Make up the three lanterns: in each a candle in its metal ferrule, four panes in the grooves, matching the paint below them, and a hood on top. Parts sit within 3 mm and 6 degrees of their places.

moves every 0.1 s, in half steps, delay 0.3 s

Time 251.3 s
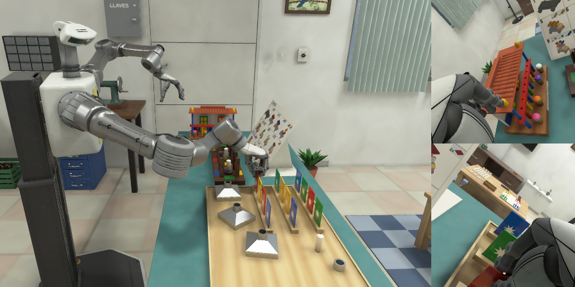C521 R545640527510599501599490506000t517542634i526557636m507557635r489543569e474586445 L444597667500600500418500442103t509510633i525388635m506387635r489387631e349537698

R484400527t501515495r500501497
R471404551t501515495r500501497e524462535
R462420571500498500500t501515495r500501497e532470551 Le504506502
R454440585t501515495e536482565
R448456594500498500500t501515495r500501499e536492572
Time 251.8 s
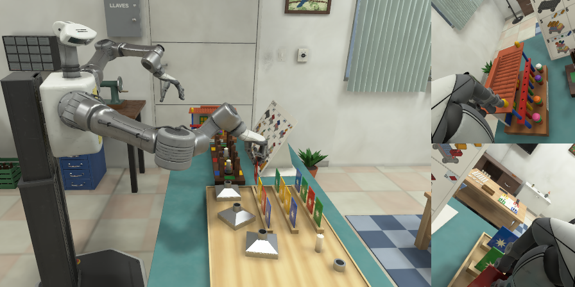C521 R544624530511599501599489506000t517542634i526557636m506557635r489544564e475579446 L444597667500600500418500442103t509510633i525388635m506387635r489387631e349537698

R447466597502498499500t501515494r500501499 Le503498501
R445476598t501515494
R444478599502498499500t500515494
R444484599t500515495
R445482600502496499500t500515495
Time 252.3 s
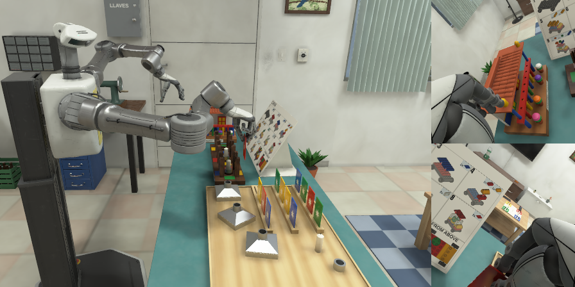C521 R532610552511599502599489507000t517543634i526557636m506557635r489546561e484574462 L444598667500600500418500442103t509510633i525388635m506387635r489387631e349539698

R445482600t500515495
R445484598t500515494e509496605
R447488597502498499500t500515494e503492604
R450506590t500515494m500493497e498502598
R456526577502498499500t500515495e493516580
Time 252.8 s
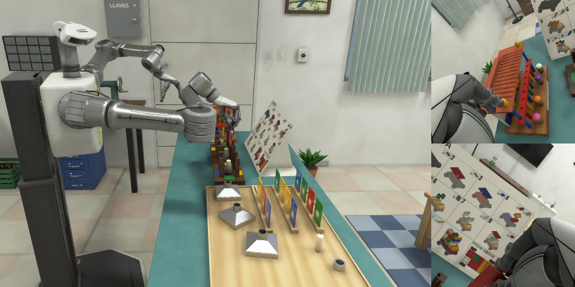C521 R519605579512599503599488509000t517542634i526557636m506557635r489546560e490575487 L444597667500600500418500442103t509510633i525388635m506387635r489387631e349538698

R470540547t500515495
R487542517t500515495
R497530499t500515495
Rt500515494
Rt500515494
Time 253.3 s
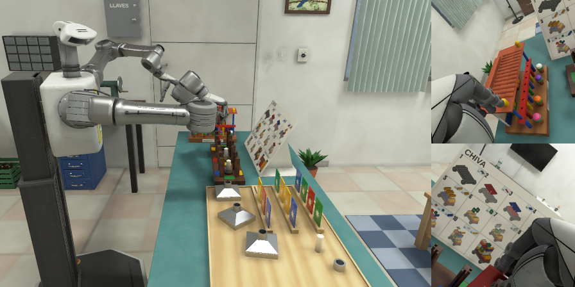C521 R507608601513599503599487510000t517542634i526557636m507557635r489546560e490576509 L444597668500600500418500442103t509510633i525388635m506387635r489387631e349537698

Rt500515494
Rt500515495
Rt500515495
R501498494t500515495
Rt500515495
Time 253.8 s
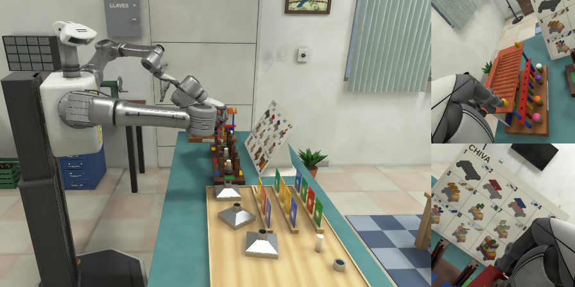C521 R507612602512599504599487510000t517543634i526557636m507557635r489546560e490579510 L444597667500600500418500442103t509510633i525388635m506387635r489387631e349538698

Rt500515494
Rt500515494
Rt499515494
Rt499515495
R499498498498502501500t499515495
R499500498495504503500t499515495e500484512
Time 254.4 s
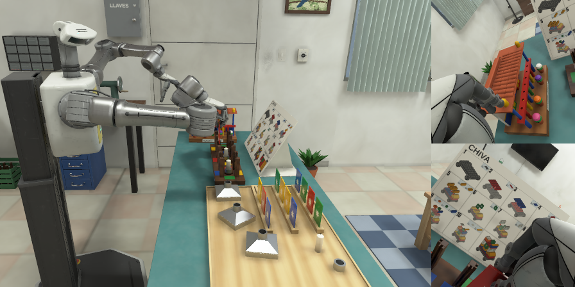C521 R507612601512599504599487510000t517543634i526557636m507557635r489546560e490579509 L444597667500600500418500442103t509510633i525388635m506387635r489387631e349538698

R497502499493504504500t499515494e500478512
Rt499515494
Rt499515494
R500498496t499515495
Rt499515495
Rt499515495
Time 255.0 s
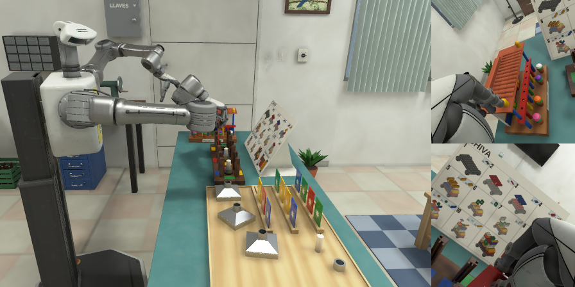C521 R507613602510599500599490508000t517543634i526557636m507557635r489546560e490576511 L444597667500600500418500442103t509510633i525388635m506387635r489387631e349537698

R501498497499500498500t499515494
Rt499515494
R499500498t499515494
R499504498t499515494
R498510497t499515495
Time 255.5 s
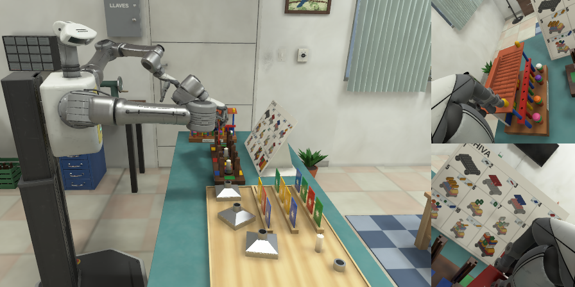C521 R508613601511599499599489508000t517543634i526557636m507557635r489546560e490576511 L444597667500600500418500442103t509510633i525388635m506387635r489387631e349537698

R498510497t499515495
Rt499515495
Rt499515494
Rt499515494
Rt499515494
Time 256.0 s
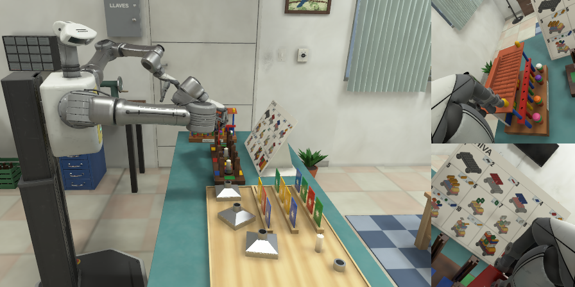C521 R508615601511599499599489508000t517542634i526557636m507557635r489546560e489577511 L444597667500600500418500442103t509510633i525388635m506387635r489387631e349537698

R498510497t499515494
R498532497t499515494
R498550497t499515494
R499558498t499515494
R499560498t499515495e496530500
R498560497t499515495
R498550497t499515494i498493497
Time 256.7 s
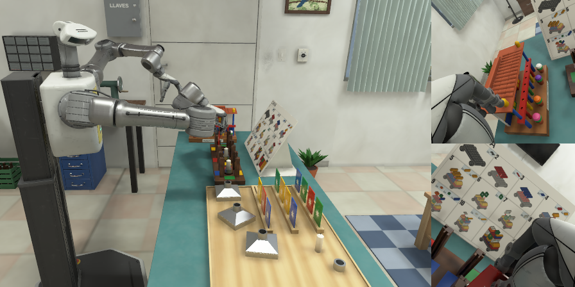C521 R507623601511599499599489508000t517542634i526557636m507557635r489546560e489581511 L444597667500600500418500442103t509510633i525388635m506387635r489387631e349537698

R498536497t499515494
R499520498t499508498i499496499m499497499
R499510498t500500501i501500500m500499500
Rt500499500i500501500m500501500
hold
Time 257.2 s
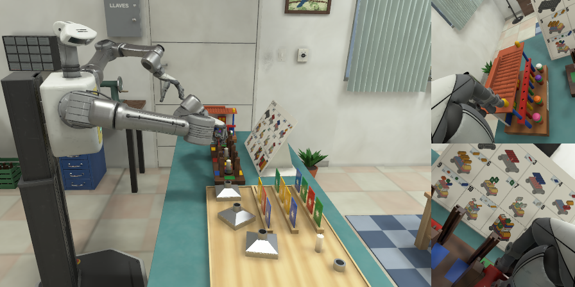C521 R507636601511599499599489508000t517542634i525557636m507557635r489546560e488588511 L444597667500600500418500442103t509510633i525388635m506387635r489387631e349538698

Rt500500499m500501499
Rt500499500i500501500m500501500
Rt499495500i500505500m500506500r500500501
Rt499491500i500509500m500510500r500498505
Ri500509500r500499506
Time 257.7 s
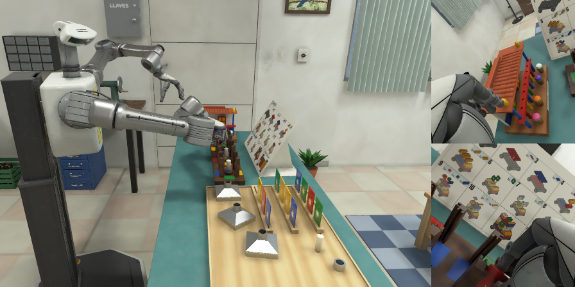C521 R507637602511599499599489508002t517540634i526559636m507558635r489546560e488589511 L444598667500600500418500442103t509510633i525388635m506387635r489387631e349538698

Rt499497500i500505500r500499506
Rr500499506
R498492497
R498474497r500499503
R502454492
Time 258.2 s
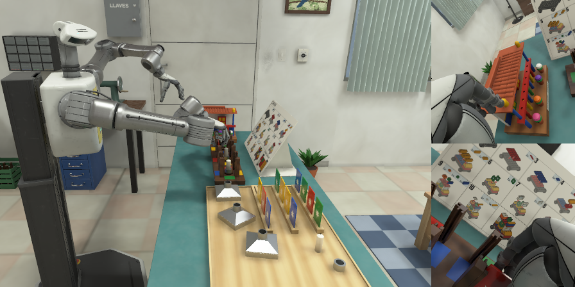C521 R507637602511599499599489508020t516532634i526568636m507568635r489545567e488589511 L444597667500600500418500442103t509510633i525388635m506387635r489387631e349538698

R512440474e510466478
R524442452e512462455
R541464425e510474425
R551490407e505488410
R554504401e499498404
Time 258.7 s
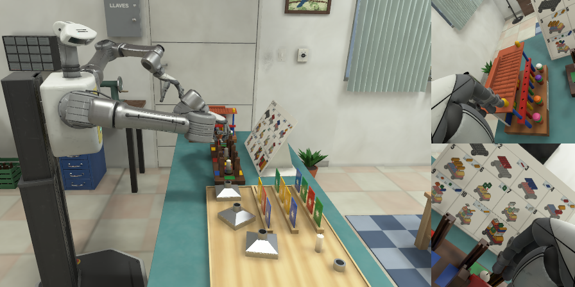C521 R509627598511599499599489508019t516533634i526568636m507568635r489543571e489585508 L444598667500600500418500442103t509510633i525388635m506387635r489387631e349538698

R554504401500502500500e494498403
R553504403e489494408
R553502403e485490408
R553504403e481492413
R554504401502502499500e477490413
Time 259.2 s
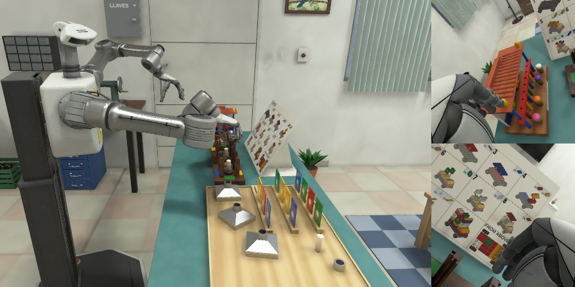C521 R522625575511599499599489508019t516533634i526568636m507568635r489543571e489581485 L444597667500600500418500442103t509510633i525388635m506387635r489387631e349538698

R554504401e475490422
R552504402e472490425
R553504403e472486433
R553504403e472488440
R553502403501502502500e470488444
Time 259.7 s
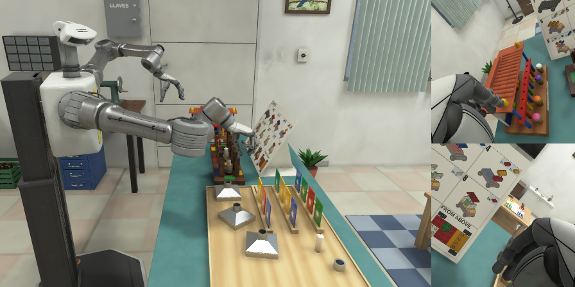C521 R536627549511599500599489507019t516533634i526568636m507568635r489543571e484578462 L444597667500600500418500442103t509510633i525388635m506387635r489387631e349538698

R553502403e471486450 Le506502501
R552504402e474484455
R551504404e475490459 Le503508501
R554500405e477490467
R553502403e478488472
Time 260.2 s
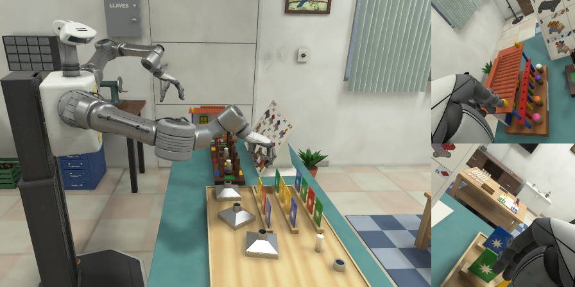C521 R550628524510600500599490506019t516533634i526568636m507568635r489543571e475574446 L444598667500600500418500442103t509510633i525388635m506387635r489387631e349537698

R549506405502502499500e481494477
R547502412e487496482
R537502430e494498490
R524500452
R511498476
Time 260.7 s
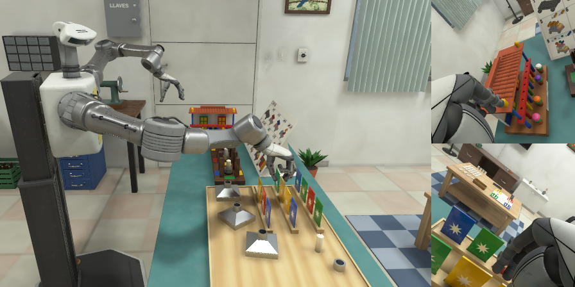C521 R564629499510600501599490506019t516533634i526568636m507568635r489543571e469571436 L444597667500600500418500442103t509510633i525388635m506387635r489387631e349538698

hold
R497498502499500498500
hold
hold
hold
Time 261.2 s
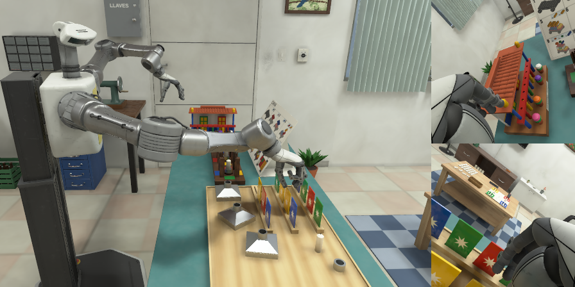C521 R569630490510599501599490505019t516533634i526568636m507568635r489543571e467570434 L444597667500600500418500442103t509510633i525388635m506387635r489387631e349538698

hold
R497498502
hold
R497498502
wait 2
R497516499
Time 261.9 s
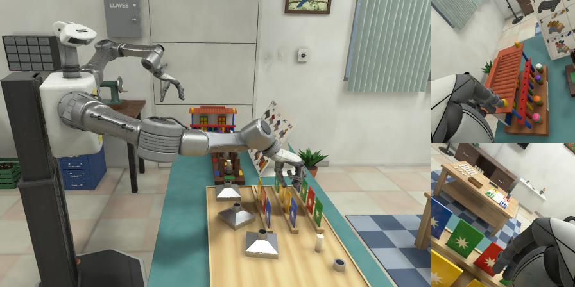C521 R568630491511599501599489506019t516533634i526568636m507568635r489543571e467570434 L444597667500600500418500442103t509510633i525388635m506387635r489387631e349538698

R497532499
R497540499
R499536498t500502500i500497500m500498500
R498522501t501505500i500494500m500495500
R497508499i500494500m500495500
R497502499t501505500i500493499m500495500
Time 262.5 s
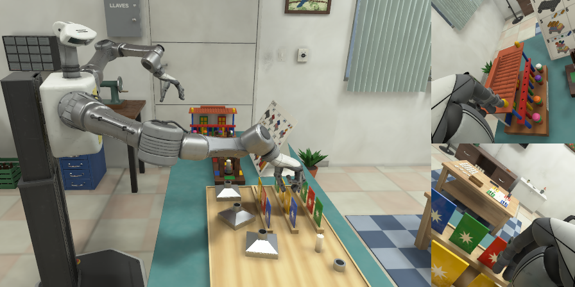C521 R568636491511599500599489506019t516533634i526568636m507568635r489543571e467573435 L444597667500600500418500442103t509510633i525388635m506387635r489387631e349538698

Rt501504500i500493499m500495500
R497500499t501504500i500494500m500495500
Rt501504500i500496500m500494500
Rt500501500i500499500m500499500
Rt500506498i499497498m499498498r500500499
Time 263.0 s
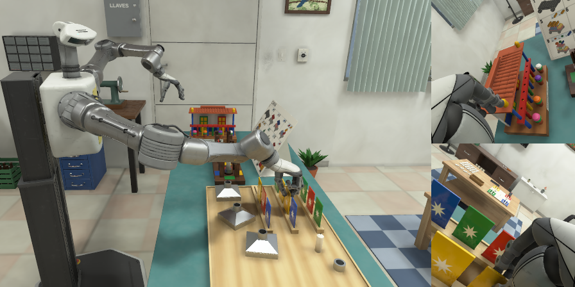C521 R568639491511599501599489506005t517539634i526559635m507561636r489543571e468575435 L444597667500600500418500442103t509510633i525388635m506387635r489387631e349538698

Rt501512495i498494497m499496497r500500497
Rt501515494i498493496m499494496
R498494501t501513495r500500497
R498472501t501513495i498492497m500494497r500500497
R497444499t501513496r500500497
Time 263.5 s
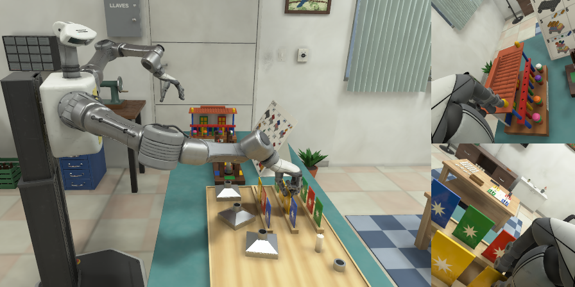C521 R568639491511599501599489506000t517542634i526557635m507558635r489543570e467575435 L444597667500600500418500442103t509510633i525388635m506387635r489387631e349538698

R497416499t501513496r500501497
R497398502t501513496r500501497e501450502 Le507502500
R491392515500498500500t501513495r500501497e503450505
R482400532500494500500t500513495r500501497e501454506
R468424555500482500500t500513495e506472510
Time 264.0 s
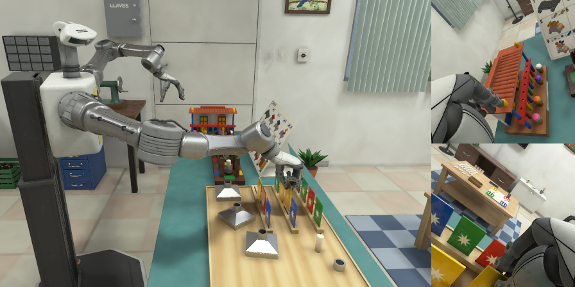C521 R568630491511599501599489505000t517542634i526557635m507557634r489544565e467571434 L444597667500600500418500442103t509510633i525388635m506387635r489387631e349538698

R457450574500470500500t500513495r500501499e506482510
R455470582500464500500t500513495m499495498r500502499
R455488582501462502500t500513495
R457494579501462502500t500513495
R458498576503462501500t500513496
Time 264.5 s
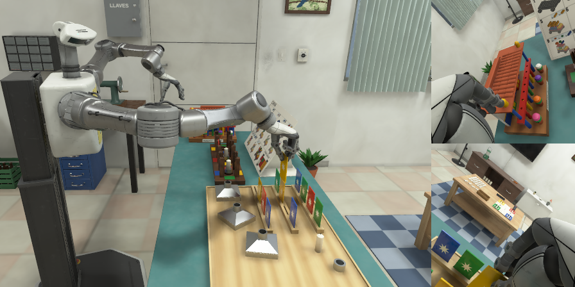C521 R564609500511599502598489514000t517542634i526557635m507557634r489545561e467560434 L444597667500600500418500442103t509510633i525388635m506387635r489387631e349538698

R458498573502462499500t500513496
R460498572502460499500t500513495
R462496571503460501500t500513495
R461496569503462501500t500513495e518496524
R462496568501462502500t500513495
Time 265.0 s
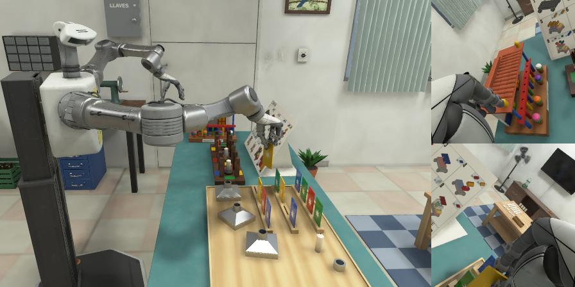C521 R552606523510599506586489549000t517542634i526556635m507557635r489547560e469560437 L444597667500600500418500442103t509510633i525388635m506387635r489387631e349538698

R462496568501462502500t500513495
R462496568503462501500t500513495
R461498567502462499500t499513496
R462496568500462500500t499513496
R462496568501462502500t499513495
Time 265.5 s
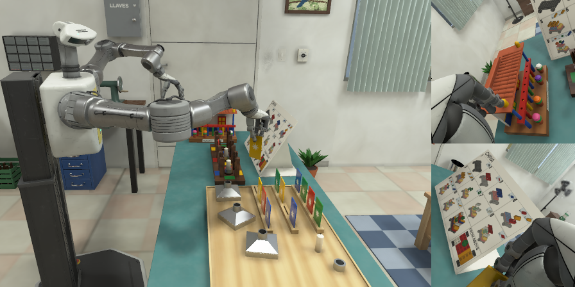C521 R544606540507599509566489574000t517542634i526557635m507557635r489547560e474560444 L444597667500600500418500442103t509510633i525388635m506387635r489387631e349538698

R462496571501462502500t499513495
R460498572503462501500t499513495i498491497
R458496576503462501500t499513495e527506563
R458496576501462502500t499513495 Le503500501
R455496580500462500500t499514495
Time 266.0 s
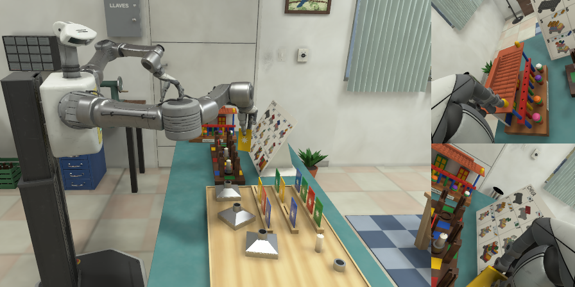C521 R533606560503599512534488593000t517542634i526557635m507557635r489547560e480562454 L444597667500600500418500442103t509510633i525388635m506387635r489387631e349538698

R453496583500464500500t499514495i497493497
R454504585501470502500t499514495
R458512580503478501500t499514495
R471526551502488499500t499514495i498492496
R485534521t499514495
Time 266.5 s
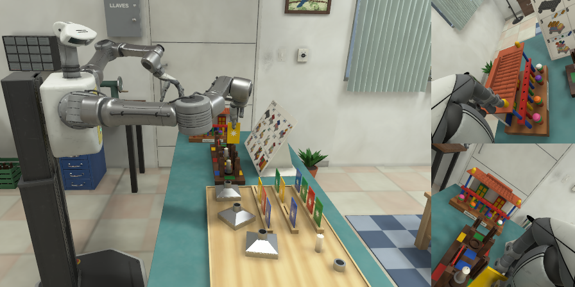C521 R523606581498599512501488599000t517542634i526556635m507557635r489547560e487564471 L444597667500600500418500442103t509510633i525388635m506387635r489387631e349538698

R494524501t498514495m500496498
Rt498514495
Rt498514495
Rt498514495
Rt498513495
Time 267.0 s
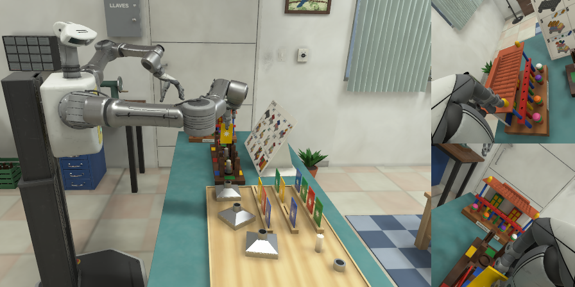C521 R517612594497599512490487599000t517542634i525556635m507557635r489547560e489569482 L444597667500600500418500442103t509510633i525388635m506387635r489387631e348538698

Rt498513495
R500498496t498513495
R500498493t498513495
Rt498513495
Rt498513495
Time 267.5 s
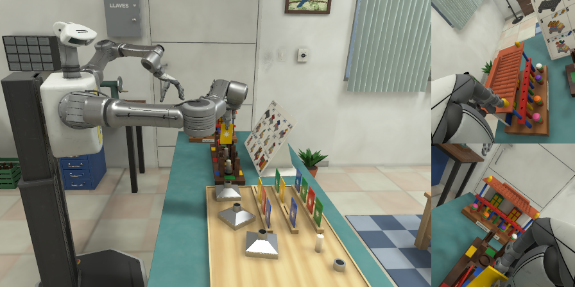C521 R517612593497599513490487599000t517542634i525556635m507557635r489547560e489569481 L444597667500600500418500442103t509510633i525388635m506387635r489387631e348538698

Rt497513495
Rt497513495
R497498499499502498500t497513495
R497500499497510495500t497513495
R497502499496512493500t497513495
R496502498t497513495
R498502497t497513495
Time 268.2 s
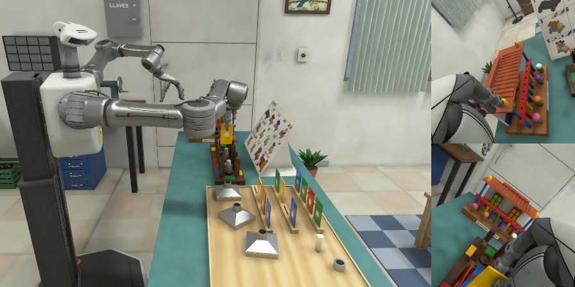C521 R517612593497599512491487599000t517542634i525556635m507557635r489547560e489569481 L444597667500600500418500442103t509510633i525388635m506387635r489387631e348538698

Rt497513495
Rt497513495
Rt497513495
Rt496513495
R499500498499500498500t496513495i499492497
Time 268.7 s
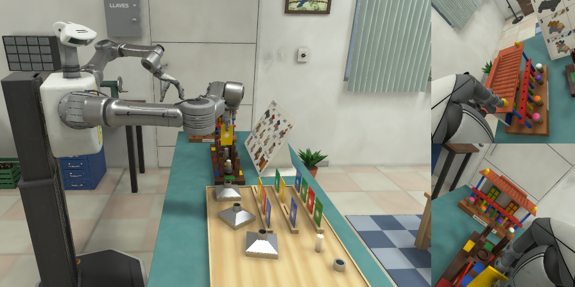C521 R517613593501599510496490599000t517542634i525556635m507557635r489547560e489568480 L444597667500600500418500442103t509510633i525388635m506387635r489387631e348538698

Rt496513495
R499504498t496513495
R498508497t496513495
R498510497t496514495i497493497
Rt496514495
Rt496514495
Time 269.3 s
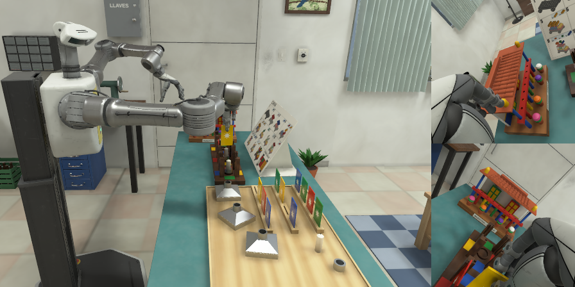C521 R517613593501600510496490599000t517542634i526556635m507558635r489547560e489568481 L444597667500600500418500442103t509510633i525388635m506387635r489387631e348538698

Rt496513495
Rt496513495
R496510498t496513495
R496532498t496513495
R498550497t496513495e500522504
R501560497t495513495m500496499
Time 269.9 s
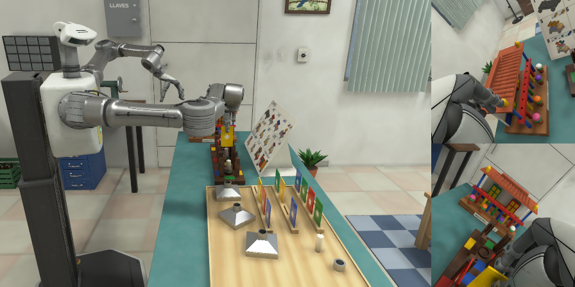C521 R517615593501600510496490599000t517542634i525556635m507557635r489547560e489569481 L444597667500600500418500442103t509510633i525388635m506387635r489387631e348538698

R499560498t495513495
R496562498t495513495
R498550497t495513495m499496498
R498536497t495513495
R499520498t497507498i499496499m500498499
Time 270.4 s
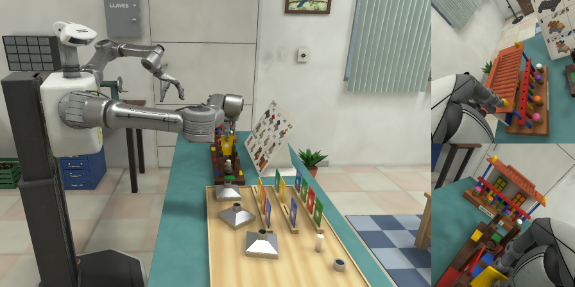C521 R517628593501600510496490599000t517542634i525556635m507557635r489547560e489575481 L444597667500600500418500442103t509510633i525388635m506387635r489387631e349538698

R498510497t500501500i500499500m501500500
Rt500499500i500501500m501501500
R498502497m500501500
Rt500499500i500501500m500501500
Rt500499500i500501500m500502500
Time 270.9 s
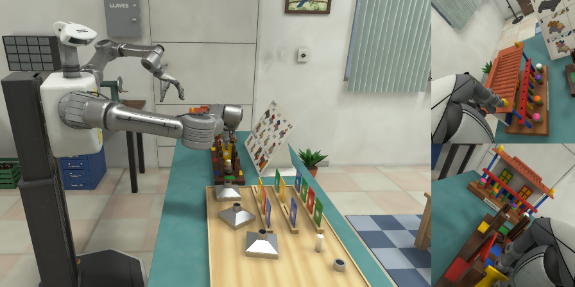C521 R517636593501600510496490599000t517541634i525557635m507558635r489547560e489580481 L444597667500600500418500442103t509510633i525388635m506387635r489387631e348538698

Rt499495500i500505500m500505500
Rt499492500i500509500m500509500r500498505
Rm499507500
Rt499497500i500505500r500499506
R499490498i500502500r500499506
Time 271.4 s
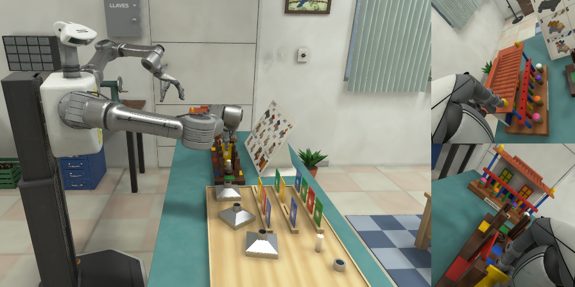C521 R517637593501600510496490599005t517539634i525559635m508561635r489547560e489580481 L444597667500600500418500442103t509510633i525388635m506387635r489387631e349538698

R499470498r500499505
R504450491500502500500r500499504
R516438469500506500500
R532444442500514500500e495466461
R548468418500524500500e487472442 Le506502501
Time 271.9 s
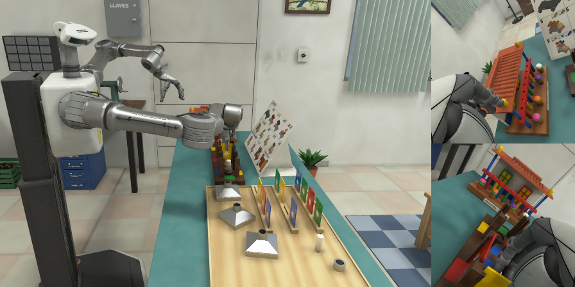C521 R517634593501600510496490599019t516533634i525568635m507568635r489544569e489579481 L444597667500600500418500442103t509510633i525388635m506387635r489387631e348538698

R557494406500530500500e483488435
R560506399500534500500e480498434
R561502401500536500500e479490436
R559506402500538500500 Le503508501
R558502405500540500500
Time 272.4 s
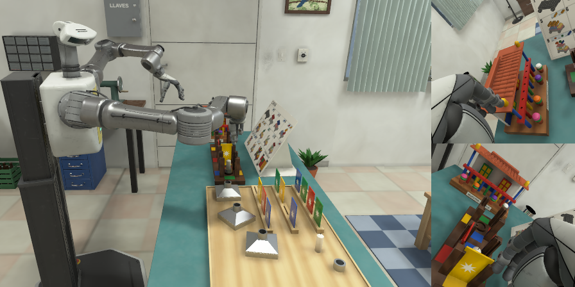C521 R524624580503600509509490599019t516533634i525568635m507568635r489544571e486572468 L444598667500600500418500442103t509510633i525388635m506387635r489387631e349537698

R557500406500540500500
R553506408500540500500
R555504411500540500500
R555506411500540500500
R555504411500540500500
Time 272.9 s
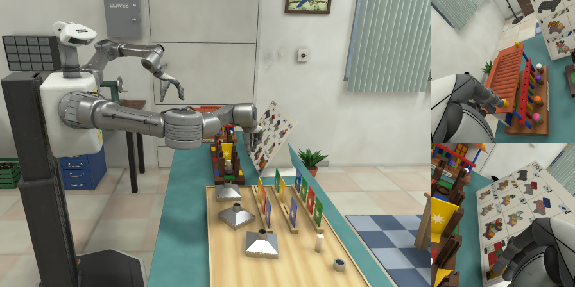C521 R542626552505600508545490589019t516533634i525568635m507568635r489544571e479569452 L444597667500600500418500442103t509510633i525388635m506387635r489387631e348538698

R553502411499540498500
R553502411499540498500
R553504411499540498500
R555502411500540500500
R556504408500540500500
